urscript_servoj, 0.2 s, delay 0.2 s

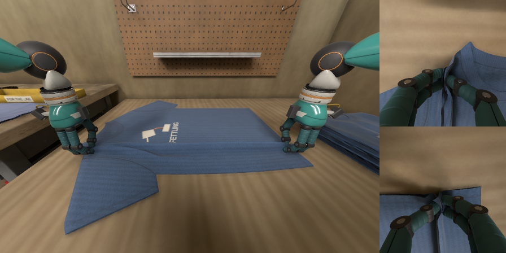R joints 67 60 -70 83 82 -75 -143, 505 -306 18, 1 1 -100, -100 -1 -1, 1, tips 0 -12 145, 12 5 146, -12 6 146. L joints 72 63 -78 86 -94 70 39, 496 307 18, 1 0 -100, 100 1 1, 3, tips 0 14 145, 12 -6 147, -12 -6 146. Torso joints 484. Base. Head 0 30. Camera 198 0 265, 87 0 -50, 0 -100 0
servoj([1.1690, 1.0530, -1.2174, 1.4567, 1.4328, -1.3074, -2.4979]) # right
rq_move(254) # right
set_thumb([0.000, -0.012, 0.145]) # right
set_index([0.012, 0.005, 0.146]) # right
set_middle([-0.012, 0.006, 0.146]) # right
servoj([1.2521, 1.0928, -1.3684, 1.4926, -1.6376, 1.2283, 0.6871]) # left
rq_move(249) # left
set_thumb([0.000, 0.014, 0.145]) # left
set_index([0.012, -0.006, 0.147]) # left
set_middle([-0.012, -0.006, 0.146]) # left
set_torso([0.484])
set_base([0.000, 0.000, 0.0000])
set_head([0.0004, 0.5221])

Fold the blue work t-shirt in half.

servoj([1.1818, 1.0706, -1.2081, 1.4815, 1.4420, -1.3308, -2.4883]) # right
rq_move(255) # right
set_thumb([0.000, 0.021, 0.124]) # right
set_index([0.012, -0.019, 0.132]) # right
set_middle([-0.012, -0.021, 0.132]) # right
servoj([1.2684, 1.1129, -1.3604, 1.5194, -1.6277, 1.2512, 0.6958]) # left
rq_move(255) # left
set_thumb([0.000, -0.019, 0.125]) # left
set_index([0.012, 0.022, 0.130]) # left
set_middle([-0.012, 0.018, 0.132]) # left
set_base([0.000, 0.000, -0.0002])
